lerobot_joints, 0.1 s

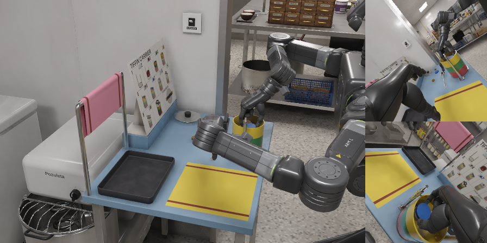R joints 96 30 -94 131 -126 82 -94, 372 -13 966, 1 1 -100, 94 34 1, 25, tips 15 19 125, 16 74 126, 6 44 65, -10 42 58, -22 41 53. L joints 68 71 -61 94 143 -64 -71, 449 249 1029, 9 -49 -86, -15 85 -50, 96, tips 15 12 123, 21 -106 124, 4 -106 125, -13 -107 122, -28 -104 102. Torso joints 282. Base. Camera 234 1314 1642, 26 -85 -45, -96 -29 0
{"right_j1.pos": 96.4, "right_j2.pos": 29.6, "right_j3.pos": -93.5, "right_j4.pos": 131.3, "right_j5.pos": -126.4, "right_j6.pos": 81.6, "right_j7.pos": -94.3, "right_grip.pos": 26, "right_thumb_x.pos": 14.6, "right_thumb_y.pos": 19.2, "right_thumb_z.pos": 124.6, "right_index_x.pos": 15.7, "right_index_y.pos": 74.4, "right_index_z.pos": 125.5, "right_middle_x.pos": 6.4, "right_middle_y.pos": 44.2, "right_middle_z.pos": 65.1, "right_ring_x.pos": -10.1, "right_ring_y.pos": 41.9, "right_ring_z.pos": 58.1, "right_little_x.pos": -21.5, "right_little_y.pos": 41.3, "right_little_z.pos": 52.5, "left_j1.pos": 68.1, "left_j2.pos": 70.6, "left_j3.pos": -61.0, "left_j4.pos": 94.4, "left_j5.pos": 143.3, "left_j6.pos": -64.0, "left_j7.pos": -70.7, "left_grip.pos": 100, "left_thumb_x.pos": 15.0, "left_thumb_y.pos": 12.0, "left_thumb_z.pos": 123.1, "left_index_x.pos": 21.1, "left_index_y.pos": -105.7, "left_index_z.pos": 124.2, "left_middle_x.pos": 4.0, "left_middle_y.pos": -106.2, "left_middle_z.pos": 125.3, "left_ring_x.pos": -12.6, "left_ring_y.pos": -106.9, "left_ring_z.pos": 121.5, "left_little_x.pos": -28.2, "left_little_y.pos": -104.4, "left_little_z.pos": 102.2, "t1.pos": 281.5, "forward.pos": 0.0, "left.pos": 0.0, "turn_left.pos": 0.0}

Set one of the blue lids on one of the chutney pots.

{"right_j1.pos": 95.9, "right_j2.pos": 29.6, "right_j3.pos": -93.9, "right_j4.pos": 131.4, "right_j5.pos": -127.0, "right_j6.pos": 81.4, "right_j7.pos": -94.1, "right_grip.pos": 11, "right_thumb_x.pos": 15.5, "right_thumb_y.pos": 29.3, "right_thumb_z.pos": 123.0, "right_index_x.pos": 16.6, "right_index_y.pos": 64.5, "right_index_z.pos": 124.2, "right_middle_x.pos": 6.4, "right_middle_y.pos": 45.2, "right_middle_z.pos": 63.9, "right_ring_x.pos": -10.1, "right_ring_y.pos": 42.9, "right_ring_z.pos": 56.3, "right_little_x.pos": -21.3, "right_little_y.pos": 41.3, "right_little_z.pos": 51.3, "left_j1.pos": 68.1, "left_j2.pos": 70.6, "left_j3.pos": -61.0, "left_j4.pos": 94.4, "left_j5.pos": 143.3, "left_j6.pos": -64.0, "left_j7.pos": -70.7, "left_grip.pos": 100, "left_thumb_x.pos": 15.0, "left_thumb_y.pos": 12.0, "left_thumb_z.pos": 123.1, "left_index_x.pos": 21.1, "left_index_y.pos": -105.7, "left_index_z.pos": 124.2, "left_middle_x.pos": 4.0, "left_middle_y.pos": -106.2, "left_middle_z.pos": 125.3, "left_ring_x.pos": -12.6, "left_ring_y.pos": -106.9, "left_ring_z.pos": 121.5, "left_little_x.pos": -28.2, "left_little_y.pos": -104.4, "left_little_z.pos": 102.2, "t1.pos": 281.5, "forward.pos": 0.0, "left.pos": 0.0, "turn_left.pos": 0.0}
